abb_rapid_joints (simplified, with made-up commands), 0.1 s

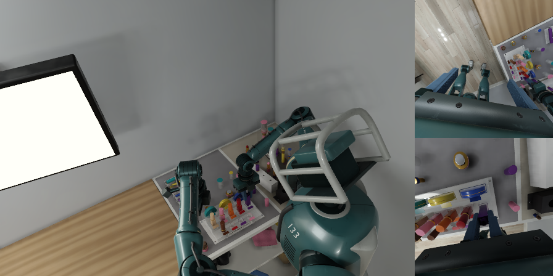R joints 21 88 -47 124 74 -69 88, 305 -381 100, 0 1 -100, -77 -64 -1, 19. L joints 109 7 -85 84 108 -99 80, 415 -38 385, 0 0 -100, 0 -100 0, 110. Torso joints 460. Base. Camera 156 614 1253, 22 -75 -62, -98 -18 -13
T_ROB_R: MoveAbsJ [21.3,88.4,-47.3,123.8,73.7,-69.1,88.0], v10, fine, tool0;
T_ROB_R: g_MoveTo 18.5;
T_ROB_L: MoveAbsJ [109.1,7.3,-84.6,84.3,108.3,-99.3,79.5], v10, fine, tool0;
T_ROB_L: g_MoveTo 110.0;
Set_torso [460.1];
Set_base [0.0,0.0,0.0];

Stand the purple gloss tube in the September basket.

T_ROB_R: MoveAbsJ [20.5,87.1,-48.0,122.8,72.2,-68.3,88.1], v80, fine, tool0;
T_ROB_R: g_MoveTo 14.8;
